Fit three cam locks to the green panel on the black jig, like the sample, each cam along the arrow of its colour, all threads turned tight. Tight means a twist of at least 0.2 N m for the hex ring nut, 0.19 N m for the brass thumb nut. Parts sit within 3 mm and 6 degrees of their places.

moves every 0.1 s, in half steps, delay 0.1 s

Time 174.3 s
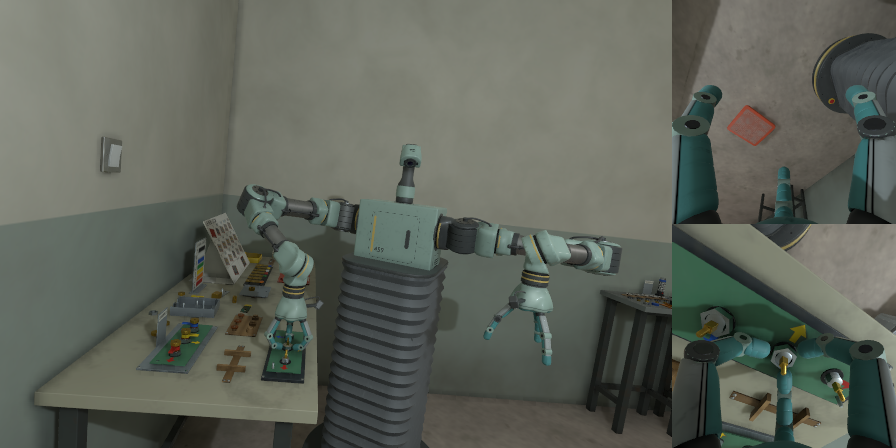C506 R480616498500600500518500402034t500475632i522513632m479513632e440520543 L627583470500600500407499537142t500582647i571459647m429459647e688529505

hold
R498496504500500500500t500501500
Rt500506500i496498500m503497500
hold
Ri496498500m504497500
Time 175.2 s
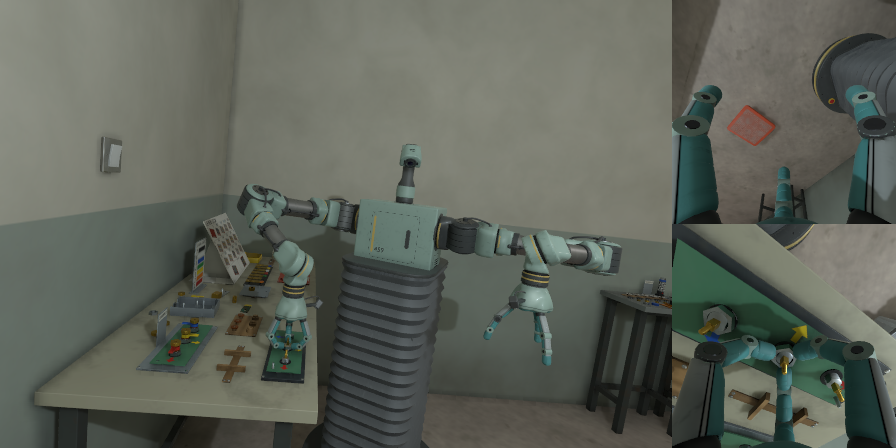C506 R480615499500600500504500400022t500481632i517510633m483510633e439520543 L627583470500600500407499537142t500582647i571459647m429459647e688529505

R500500502500642500500t500509493i485492489m514491489
R498500502500644500500t500516488i477487479m522486479
R498498504498644500500t500518487i476486477m525486477
R498498504498644500500
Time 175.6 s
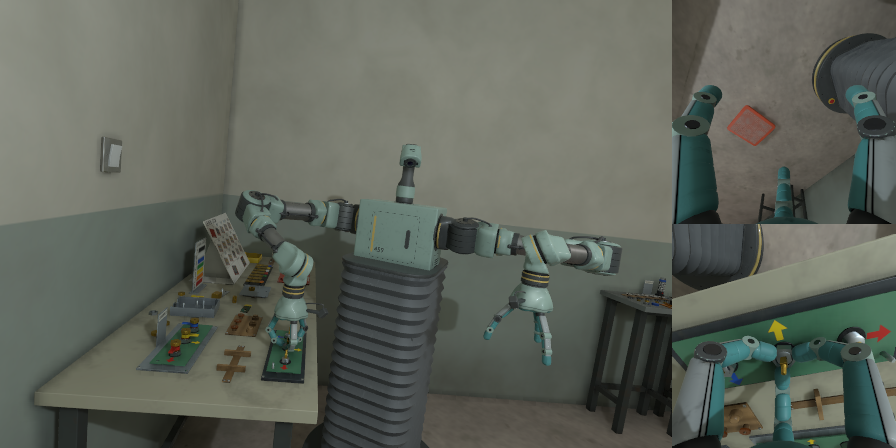C506 R480616498500600500427501431019t500482631i514510632m483507632e438525545 L627583470500600500407499537142t500582647i571459647m429459647e688529505

R498498504500644502500
R498498504500644500500
R498498504500644500500i478484478
R498498504500644500500
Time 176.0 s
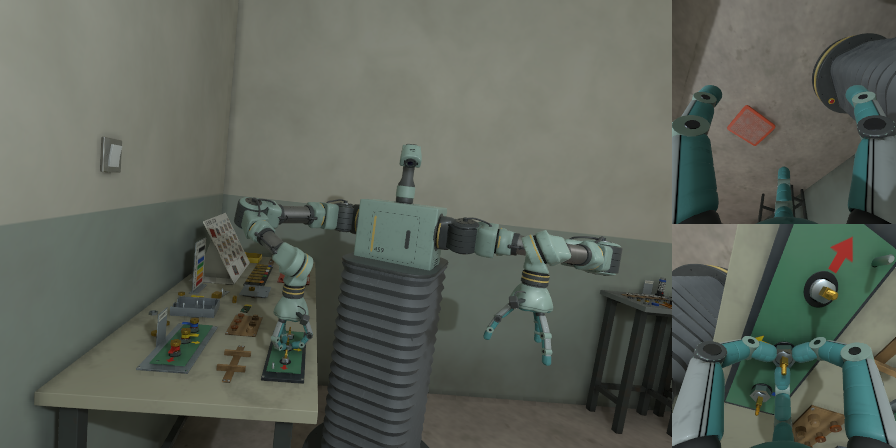C506 R480616498500600500401500513019t500482631i514510632m483508632e436530547 L627583470500600500407499537142t500582647i571459647m429459647e688529505

R500498504500644502500
R500498504500644502500
R500498504500644502500
R500498504500644500500m526489477
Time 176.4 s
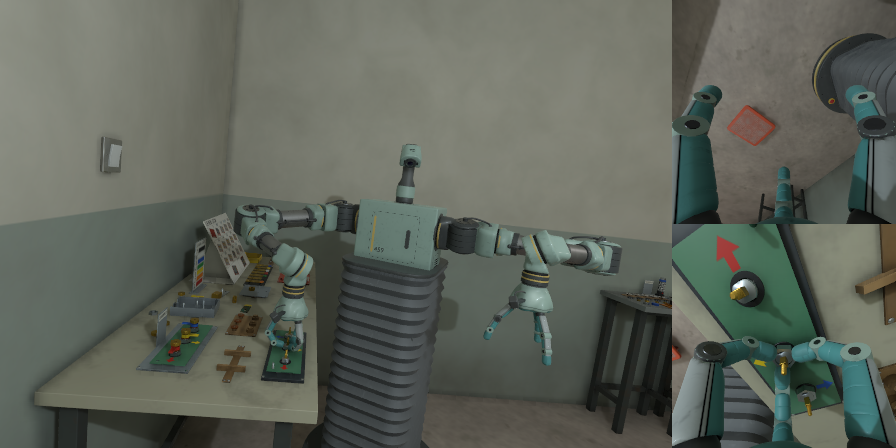C506 R480616498500600500456500590019t500482631i514510632m483507632e435538550 L627583470500600500407499537142t500582647i571459647m429459647e688529505

R500498504500644500500
R500498504500644500500
R500498504500644500500
R500498504500644500500
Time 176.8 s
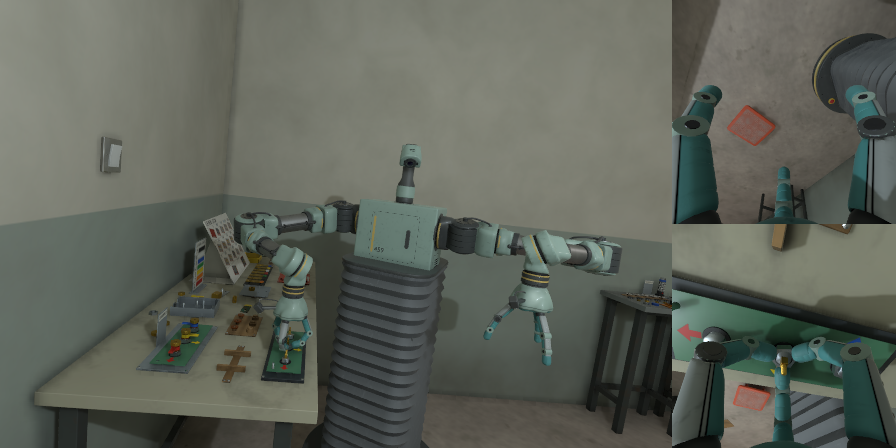C506 R480616498500600500532500595019t500482631i514510632m483508632e435543551 L627583470500600500407499537142t500582647i571459647m429459647e688529505

R500498504500644500500
R500498504500644500500
R500498504500644500500t500517488i479483478
R500498504500644500500
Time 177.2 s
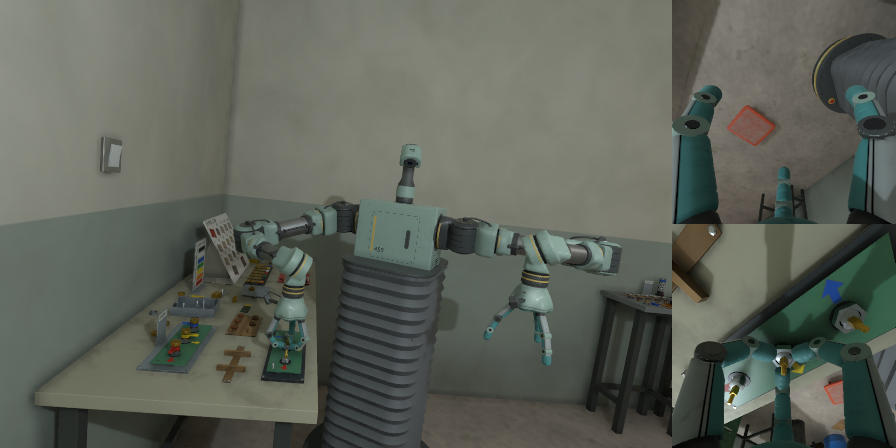C506 R480616498500600500593500536019t500483631i514510632m483508632e435550553 L627583470500600500407499537142t500582647i571459647m429459647e688529505

R500498504500644500500
R500498504500644500500
R500498504500644500500
R500498502500644500500
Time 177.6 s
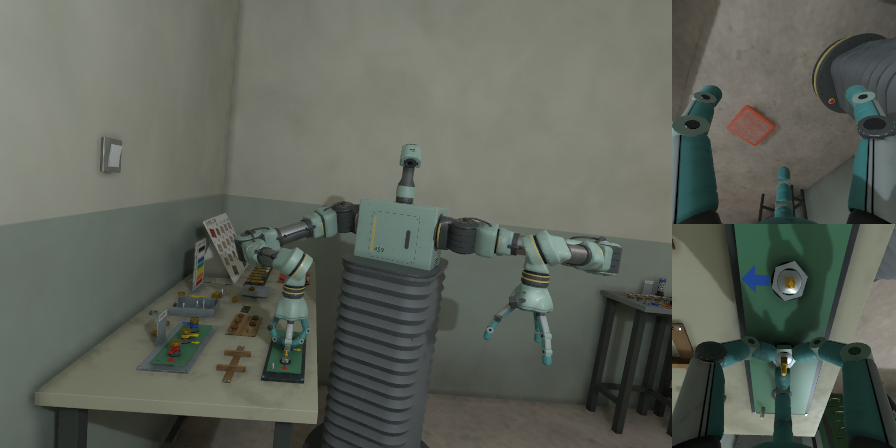C506 R480616498500600500587500450019t500483631i514510632m483508632e437558554 L627583470500600500407499537142t500582647i571459647m429459647e688529505

R500498502500636500500
R498498504500594500500i479482477m527490476
hold
R498498504500512500500
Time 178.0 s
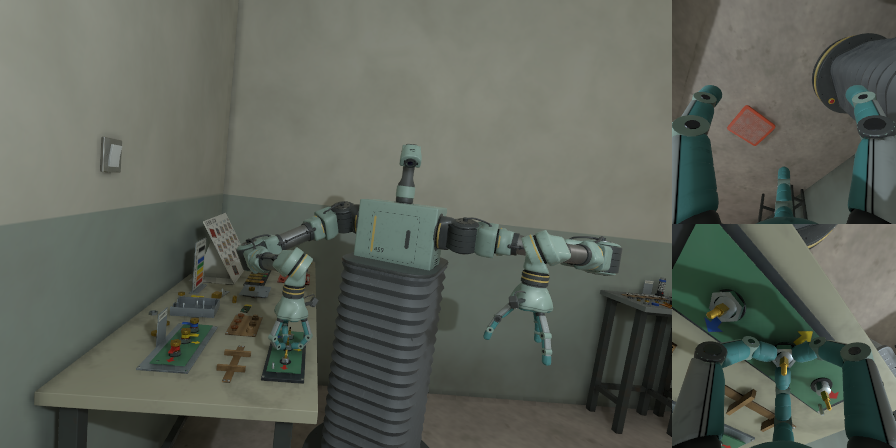C506 R480616499500600500532500405019t500483631i515510632m484508632e439565555 L627583470500600500407499537142t500582647i571459647m429459647e688529505

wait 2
Rt500513492i482487484m521491484
Rt500505497i493494495m508497495
Rt500499500i501500500m499500500
Rt500498500i502501500m498501500
Rt500496500i503502500m497502500
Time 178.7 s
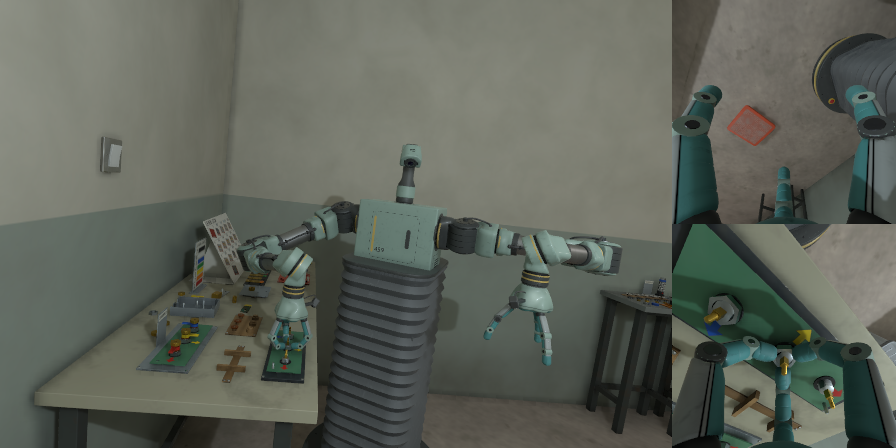C506 R480616499500600501529501404021t500482631i516511632m483508632e439565555 L627583470500600500407499537142t500582647i571459647m429459647e688529505

R500500502t500495500i503502500m496502500
Rt500495500i505502500m496503500
Rt500496501i505501500
Ri503500500m499502500
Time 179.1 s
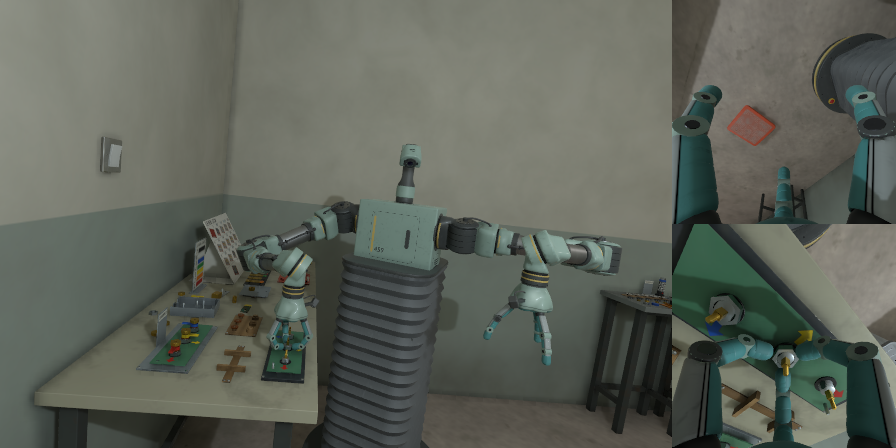C506 R480616499500600501530501404029t500477631i519513632m479510632e439566556 L627583470500600500407500537142t500582647i571459647m429459647e688529505

hold
R500496502498492500500
R500496502498452500500
R500494502500404500500
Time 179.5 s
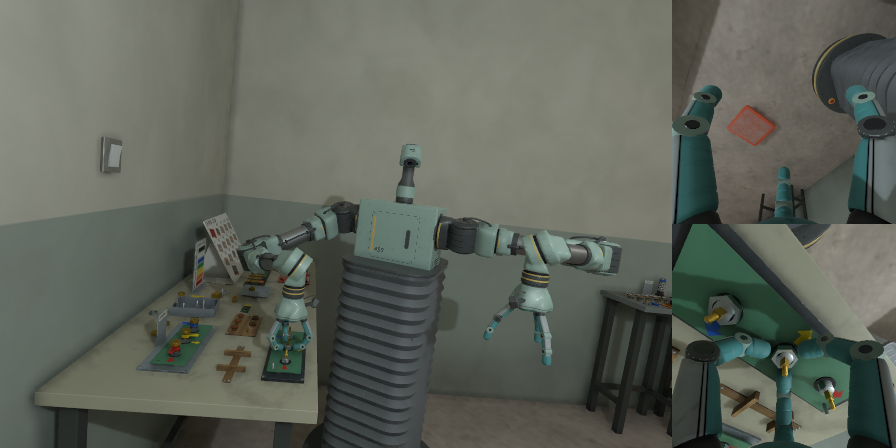C506 R480616499500600500531500405034t500475632i522513632m478512632e439565555 L627583470500600500407499537142t500582647i571459647m429459647e688529505

R498496502500370500500
R498496502500360498500
R498498504500360498500
R500496504500358500500
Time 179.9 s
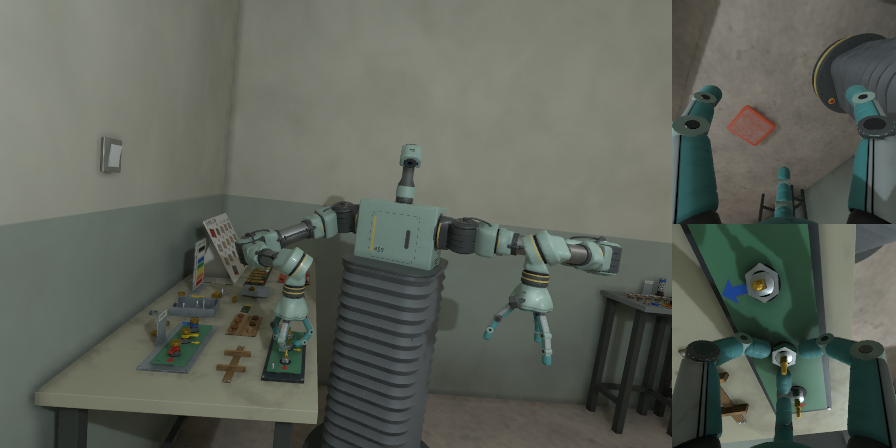C506 R480616498500600500583500444034t500475632i522513632m478512632e437559555 L627583470500600500407499537142t500582647i571459647m429459647e688529505

R500496502500358500500
R500498502500358500500
R500498502500358500500
R500498502500358500500
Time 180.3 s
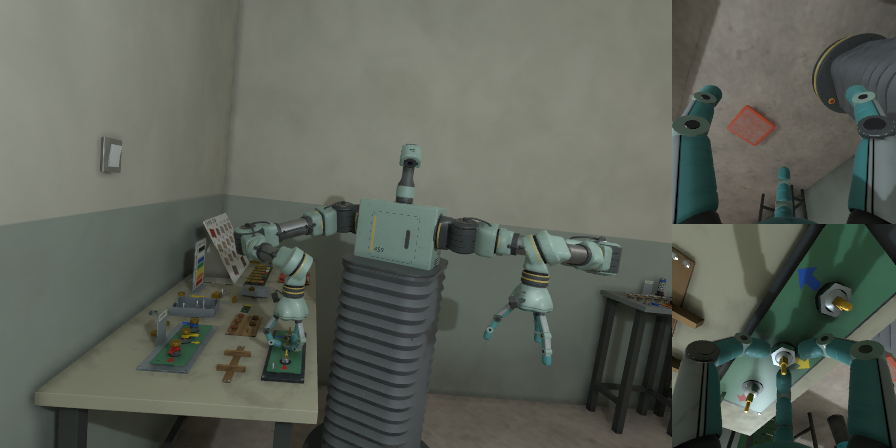C506 R480615499500600500596500528034t500475632i522513632m478512632e435551553 L627583470500600500407500537142t500582647i571459647m429459647e688529505

R500496504500358500500
R500498504500358500500
R500498504500358498500
R498498502500358498500
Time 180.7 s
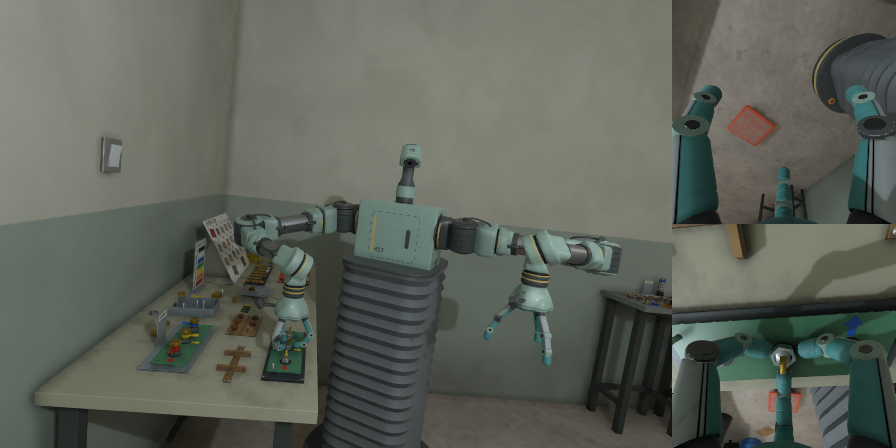C506 R480615499500600500540500591034t500475632i522513632m478512632e435544551 L627583470500600500407500537142t500582647i571459647m429459647e688529505

R498496500500358500500
R500496502500358500500
R500498502500358500500
R500498504500358500500
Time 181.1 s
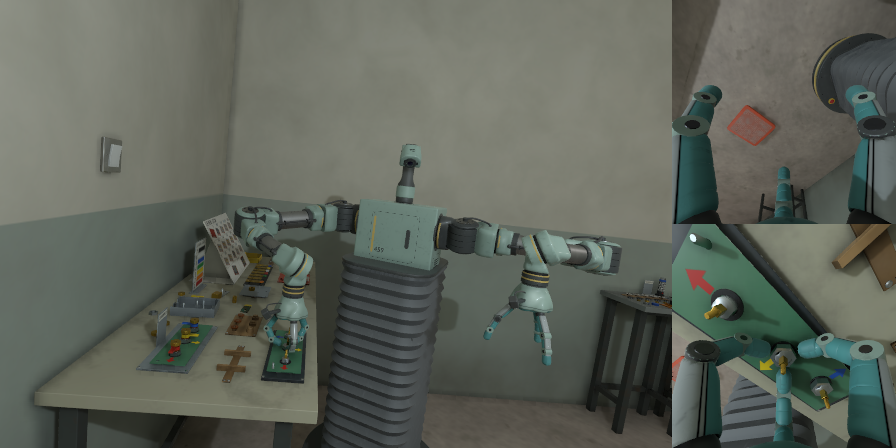C506 R480615498500600500456500590034t500475632i522513632m478512632e435537549 L627583470500600500407500537142t500582647i571459647m429459647e688529505

R498498502500358498500
R500496502500358498500
R500498502500358498500
R500498502500358500500
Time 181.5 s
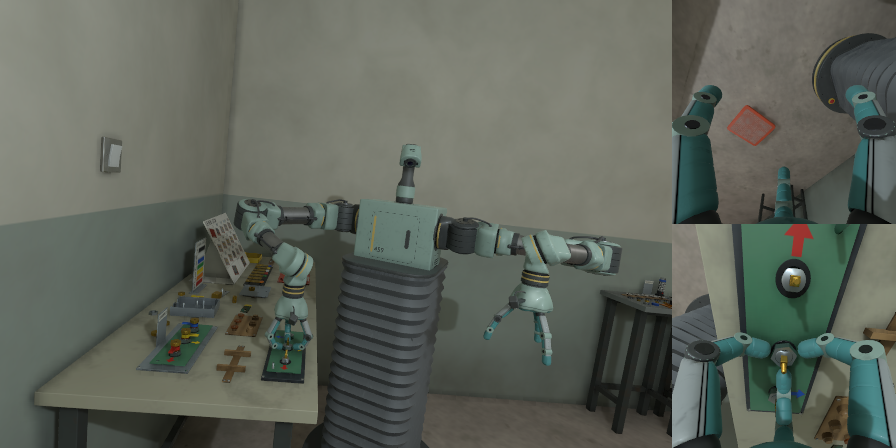C506 R480615499500600500403500524034t500475632i522513632m478512632e436531548 L627583470500600500407500537142t500582647i571459647m429459647e688529505

R500498502500358500500
R500496502500366500500
R500498504500406498500
R500498502500452500500
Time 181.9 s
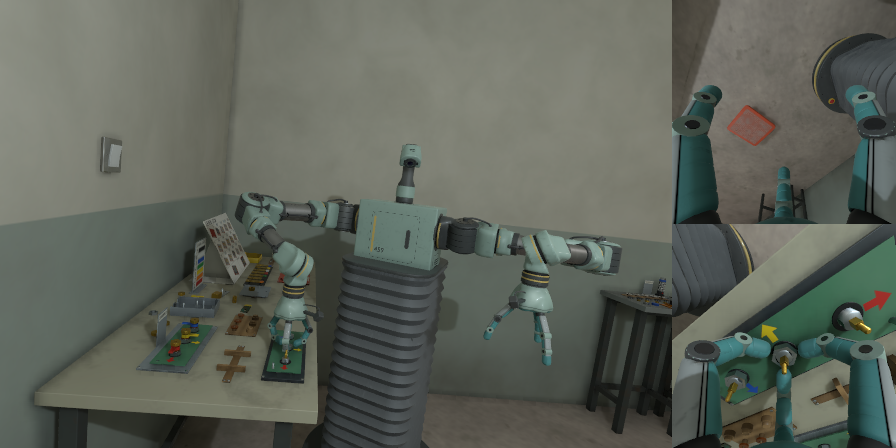C506 R480615499500600500419500442034t500475632i522513632m478512632e437526545 L627583470500600500407499537142t500582647i571459647m429459647e688529505

hold
hold
hold
Rt500505500i497498500m503498500
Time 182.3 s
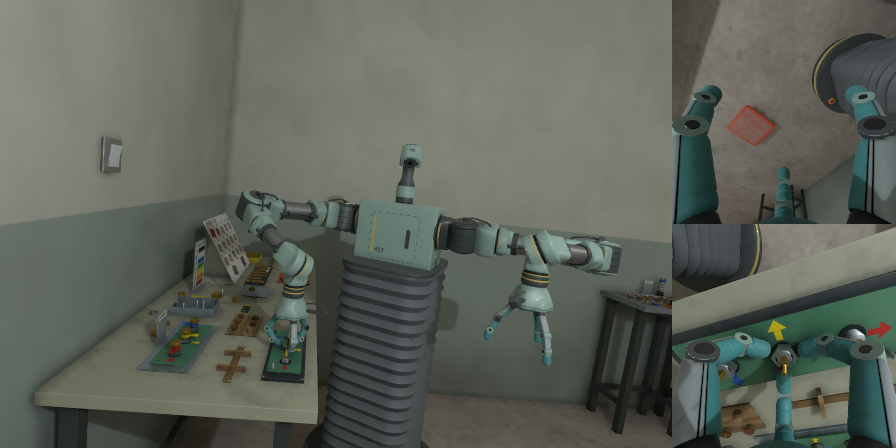C506 R480615498500600500433500426034t500475632i522513632m478512632e438524545 L627583470500600500407500537142t500582647i571459647m429459647e688529505

Rt500506500i496497500m504498500
hold
Rt500503500i496498500m504498500
Rt500503500i496498500m504498500
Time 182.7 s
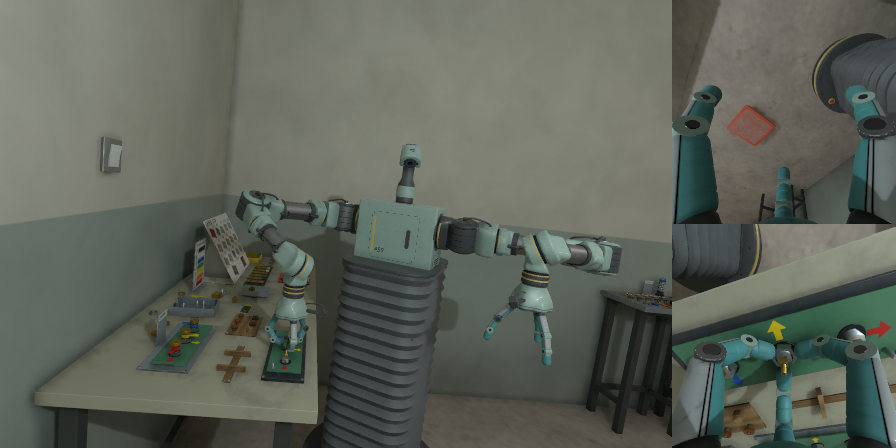C506 R480615498500600500433500426025t500481632i518510632m482510632e438524545 L627583470500600500407499537142t500582647i571459647m429459647e688529505

Rt500503500i496498500m504498500
Rt500499500i499500500m501500500
Rt500506495i490494493m510494493
R498500504t500514490i481489484m519489484
Rt500516488i478487480m522487480
hold
Rt500516488
R498500504500508498500t500517488i477487479
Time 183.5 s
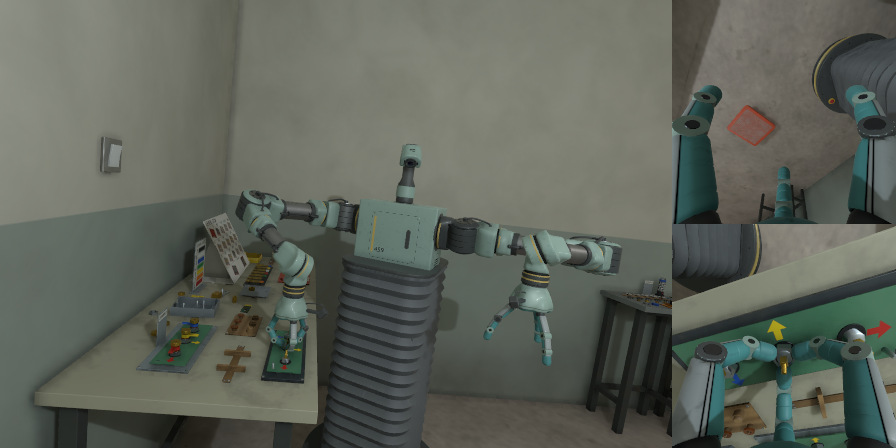C506 R480615498500600500433500426019t500482632i515509632m485509632e438524545 L627583470500600500407499537142t500582647i571459647m429459647e688529505

R498500504498548500500i477486479m523486479
R498500504498592500500
R500500504500626500500t500518487i476486478m524486478
R500500502500638500500
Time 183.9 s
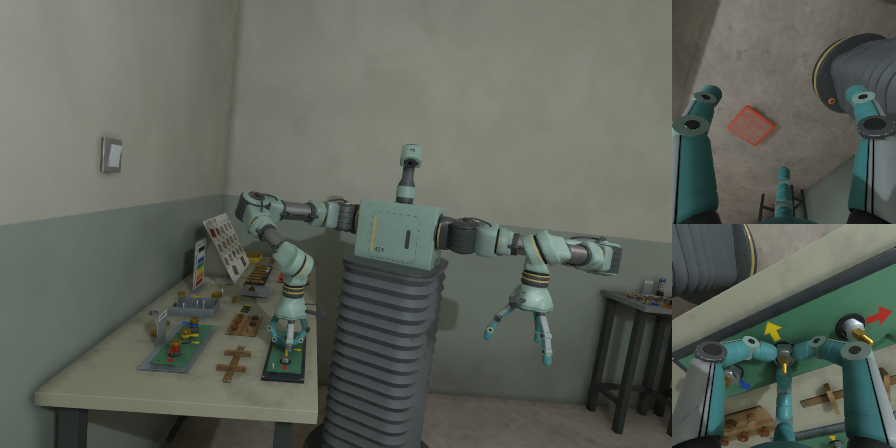C506 R480615498500600500417500444019t500483632i516509632m485509632e437526546 L627583470500600500407499537142t500582647i571459647m429459647e688529505

R498500504500642500500
R498500504500642502500
R498500504500642500500
R498500504500642500500
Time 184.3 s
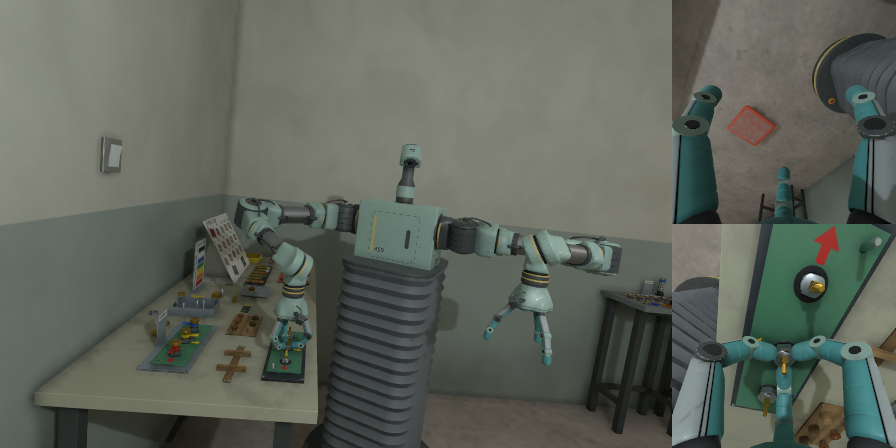C506 R480615498500600500403500525019t500482632i515509632m485509632e436531548 L627583470500600500407499537142t500582647i571459647m429459647e688529505

R498500504500642500500
R498500504500642502500
R500500504500640502500
R500500504500640502500
